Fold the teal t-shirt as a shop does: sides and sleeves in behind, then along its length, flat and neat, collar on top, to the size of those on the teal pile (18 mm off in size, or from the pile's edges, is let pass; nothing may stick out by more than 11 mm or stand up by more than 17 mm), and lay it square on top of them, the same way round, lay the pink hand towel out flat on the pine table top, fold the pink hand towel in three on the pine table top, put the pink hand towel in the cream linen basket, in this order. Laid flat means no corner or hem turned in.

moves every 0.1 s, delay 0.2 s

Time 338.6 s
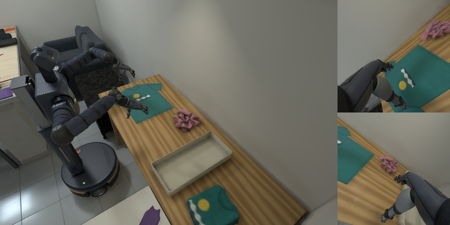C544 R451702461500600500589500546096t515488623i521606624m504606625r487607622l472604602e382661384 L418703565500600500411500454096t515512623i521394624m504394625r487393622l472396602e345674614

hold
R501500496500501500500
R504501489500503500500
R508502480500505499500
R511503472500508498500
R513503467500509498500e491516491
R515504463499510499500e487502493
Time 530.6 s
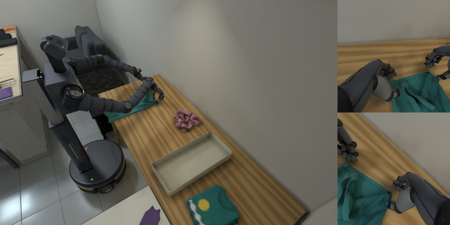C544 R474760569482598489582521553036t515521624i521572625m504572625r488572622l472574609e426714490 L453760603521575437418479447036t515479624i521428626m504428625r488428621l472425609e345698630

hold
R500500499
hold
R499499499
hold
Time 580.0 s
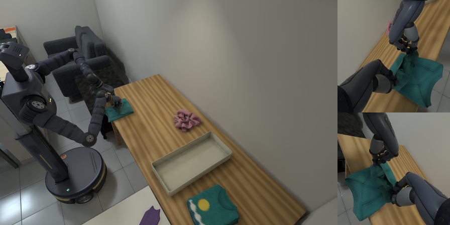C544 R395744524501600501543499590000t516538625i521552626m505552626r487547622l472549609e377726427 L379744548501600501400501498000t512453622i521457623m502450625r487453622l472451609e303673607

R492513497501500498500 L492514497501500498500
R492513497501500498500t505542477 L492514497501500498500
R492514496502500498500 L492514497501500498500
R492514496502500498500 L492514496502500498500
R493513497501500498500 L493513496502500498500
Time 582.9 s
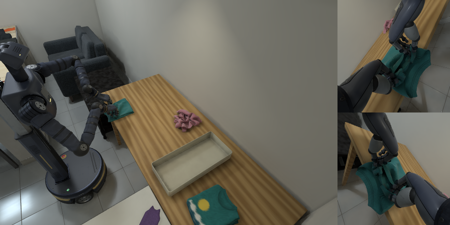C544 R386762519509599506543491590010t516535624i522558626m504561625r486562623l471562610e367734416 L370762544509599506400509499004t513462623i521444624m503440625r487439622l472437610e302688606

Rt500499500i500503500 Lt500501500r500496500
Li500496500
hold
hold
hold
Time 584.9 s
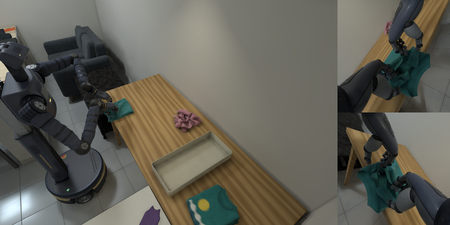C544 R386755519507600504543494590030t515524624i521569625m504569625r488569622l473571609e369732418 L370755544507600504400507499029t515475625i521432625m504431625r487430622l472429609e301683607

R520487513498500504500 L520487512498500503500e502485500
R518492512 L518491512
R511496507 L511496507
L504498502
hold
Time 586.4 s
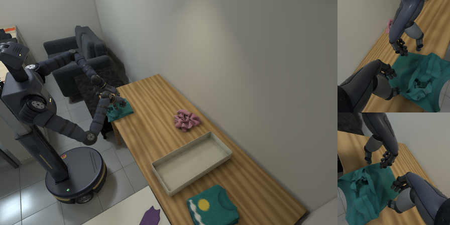C544 R400749528500600500543500590030t515524624i521569625m504569625r488569622l473571609e377727432 L384750553500600500400500499029t515475625i521432625m504431625r487430622l472429609e304676606

R504515503 L505515503
R504517502 L504517503e504506497
R503517501 L503516502e504505497
R501514500 L501513500e502507498
R495509497 L495510497e499507500
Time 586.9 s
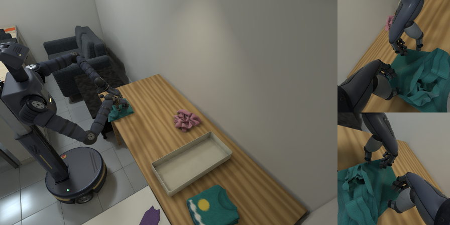C544 R404758531499600500543501590030t515524624i521569625m504569625r488569622l473571609e376728433 L388758556500600500400500499029t515475625i521432625m504431625r487430622l472429609e306680604

R489506494 L489506493e496507502
R486503491 L485503491500500500500
R485502490 L485502491499500501500
R485501490499500501500 L486501491
R486500491498499502500 L486500491499500502500
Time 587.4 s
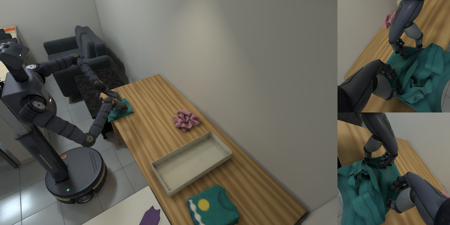C544 R400762528500600500543500590030t515524624i521569625m504569625r488569622l473571609e373731430 L384763553500600500400500499029t515475625i521432625m504431625r487430622l472429609e305684605

R487500491499499502500 L485500492
R486500490499500502500 L485500492499500502500
R486500490499500502500 L485500492499500502500
R487501491499500502500 L486500492499500502500e499497501
R487501491498500502500 L486501492498500502500
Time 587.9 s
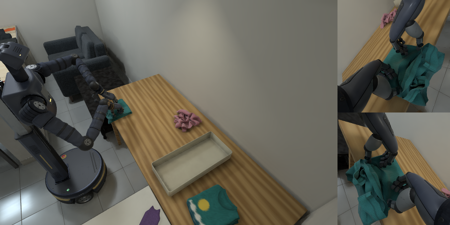C544 R392763523497600498543503590030t515525624i521569625m504569625r488569622l473571609e371732425 L376763548497600498400497499029t515475624i521432625m504431625r487430622l472429609e303685606

R487501491498500503500 L486501492498501503500
R488501492498500503500 L487502493
R489501492 L488501493499500502500
R491501494499500501500 L491501495499500502500
R494501496499500502500 L494501497
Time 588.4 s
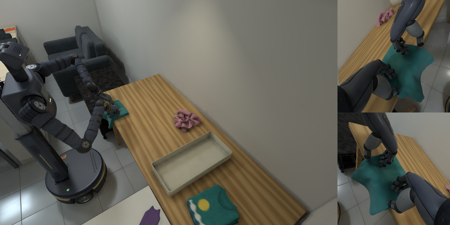C544 R385763518493600495542507590030t515525624i521569625m504569625r488569622l473571609e369733421 L368763544494600496400494499029t515475624i521431625m504431625r487430622l472429609e301685607

L497501499499500501500
hold
R500500500
hold
hold
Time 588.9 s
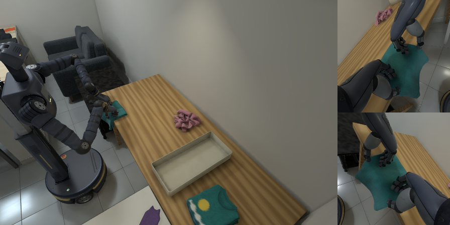C544 R382764516491599494542509590030t515525624i521569625m504569625r488569622l473571609e369733419 L365764542491599494400491499029t515475624i521431625m504431625r487430622l472429609e301685607

hold
hold
hold
hold
hold
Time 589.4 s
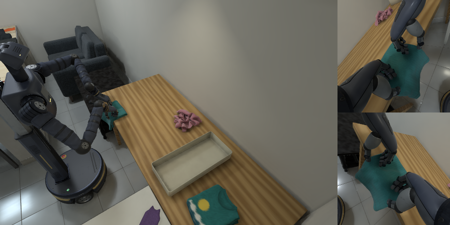C544 R382764516491599494542509590030t515525624i521569625m504569625r488569622l473571609e369733419 L365764542491599494400491499029t515475624i521431625m504431625r487430622l472429609e301685607

hold
hold
hold
hold
hold
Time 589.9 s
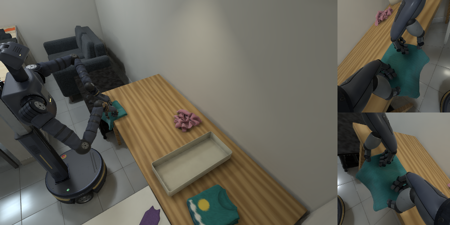C544 R382764516491599494542509590030t515525624i521569625m504569625r488569622l473571609e369733419 L365764542491599494400491499029t515475624i521431625m504431625r487430622l472429609e301685607

hold
hold
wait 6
R500501500 L501501499
R501503501 L502503499500500501500
R502504502499500501500 L503504500
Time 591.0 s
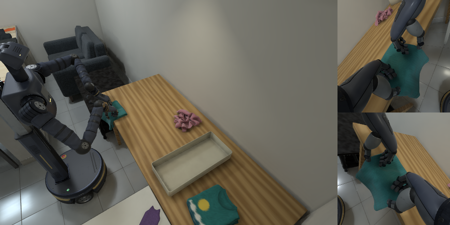C544 R382764516491599494542509590030t515525624i521569625m504569625r488569622l473571609e369733419 L366764542491599494400491499029t515475624i521431625m504431625r487430622l472429609e301685607

R504504503499500502500 L505504501499500502500
R506503504499500502500 L506503503
R508502505 L508501505499500501500
R508501505 L508501505
R508500505 L508502505
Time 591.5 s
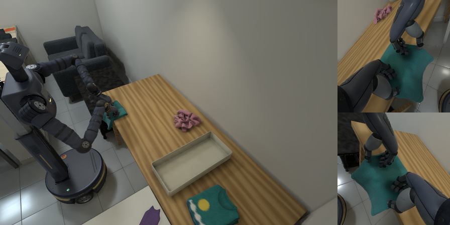C544 R384765517489599492542512590029t515525624i521569625m504569625r488569622l473571609e369733421 L368765543489599493401489500028t515475624i521432625m504432625r487430622l472429609e302686606

R508500505 L508501505i500499501
R508501505i499500500 L508501505i500498501m499498501
R508501505 L507501505e503495499
R507500504 L506501505
R505500503m500501500 L505501504
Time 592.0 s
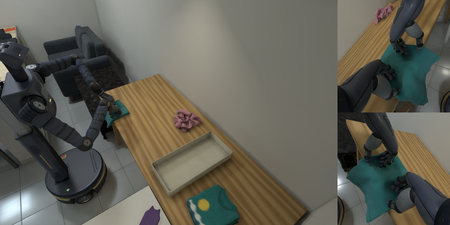C544 R389766520488599492542512590029t515525624i521569625m504568625r488569622l473571609e371733424 L372766546489599493401489500028t515475624i521432626m504432625r487431622l472429609e303685606

R503500502i501500500 L504501503
R502501502 Li500498500m500498501
R501501501
Rr500498500l500497500 Lm500497501r501500500
Rt500504500i500498500m500499500r500495500l500495500
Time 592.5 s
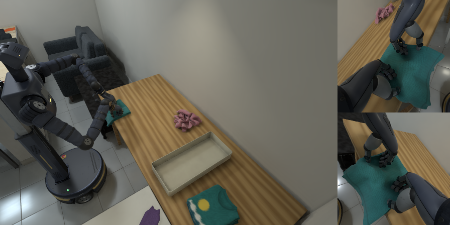C544 R391766521489599493542512590029t515525624i521569625m504569625r488569622l473571609e371732426 L374765547489599493401489500029t515475624i521432626m504432625r487431622l472429609e304684605

Rt501508499i499497500m500498500l500495500
hold
Rt500504499i500497499m500498500r500497500l500497500 Lr499500500
R500501500i500498500r500497500l500497500
Rt499498501i500499500 Lm500497501
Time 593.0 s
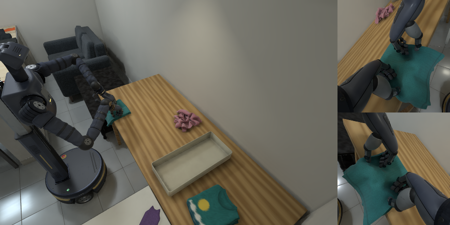C544 R391766521489599493542512590020t516531623i521566625m504567625r488564622l472566609e371732426 L374765547489599493401489500029t515475624i521431625m504431625r488431622l472429609e304684605

hold
Rt500498501r500498500l500499500
Rm500499500l500499500
hold
Rl500499500 Li501498500
Rr500499500 Lm501497500
hold
Rt500499500 L501501500
R502501501 L502501501i500499500r501499500
R503501502 L504501502i499499500m499498501
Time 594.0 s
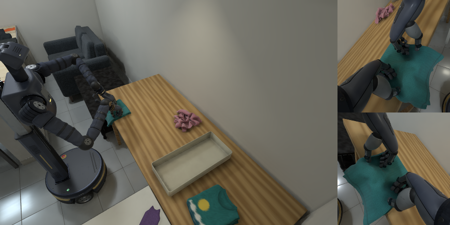C544 R391766521489599493542512590020t515530624i521565625m504565625r488560622l472562609e371732426 L374766547489599493401489500030t515475624i522431625m505430625r487431622l472429609e304684605

R505500503 L506501504
R507500504 L508501505
R508500505 L510501506
R509500505 L510501507m500499501r499500500
R509500505 L511501507
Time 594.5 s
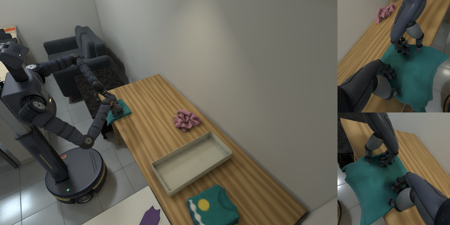C544 R393766523489599492542512590021t515529624i521564625m504564625r488559622l472562609e372732428 L377766549489599493401489500030t515475624i521431625m504430625r488430621l472429609e305683605

R509501506 L511501507i500499501
R509500506 L510501507
R509500505 L510501507
R508501505 L510501507m499499501
R507501505 L509502506
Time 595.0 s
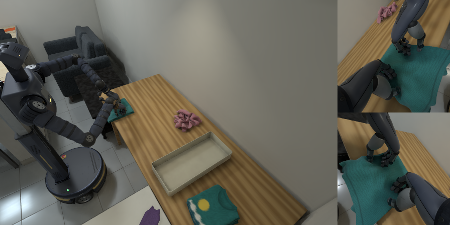C544 R398766526488599492542512590021t515529624i521564625m504564625r488559622l472562609e373731431 L383765552489599493401489500029t515475624i521431626m504431625r487430621l472429609e306683604

R506500504 L507502504
R505500502 L505502503
R503500501 Lm500498501
hold
hold
